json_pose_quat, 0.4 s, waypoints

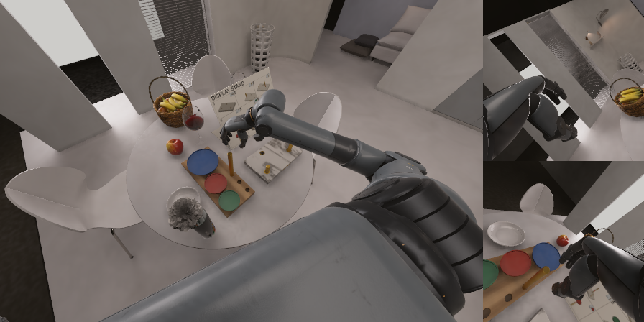R 504 -173 974, 5 3 -100, 70 71 6, 43, tips 17 17 124, 26 76 125, 6 76 125, -15 76 121. L 614 362 1238, 61 -9 -79, -77 19 -61, 60, tips 17 -9 124, 27 -85 125, 6 -85 125, -16 -85 121. Base. Head -24 55. Camera 116 -29 1449, 52 -23 -82, -41 -91 0
{"right": {"position": [0.504, -0.173, 0.974], "rotation": [0.017, 0.377, 0.926, 0.024], "gripper": 0.043, "thumb": [0.017, 0.017, 0.124], "index": [0.026, 0.076, 0.125], "middle": [0.006, 0.076, 0.125], "ring": [-0.015, 0.076, 0.121]}, "left": {"position": [0.614, 0.362, 1.238], "rotation": [0.220, -0.591, 0.739, -0.236], "gripper": 0.060, "thumb": [0.017, -0.009, 0.124], "index": [0.027, -0.085, 0.125], "middle": [0.006, -0.085, 0.125], "ring": [-0.016, -0.085, 0.121]}, "base": [0.000, 0.000, 0.000], "head": [-0.424, 0.967]}

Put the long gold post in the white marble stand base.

{"right": {"position": [0.502, -0.157, 0.975], "rotation": [0.012, 0.382, 0.924, 0.026], "gripper": 0.042, "thumb": [0.017, 0.018, 0.124], "middle": [0.006, 0.077, 0.125]}, "left": {"position": [0.614, 0.361, 1.238], "ring": [-0.017, -0.086, 0.121]}}
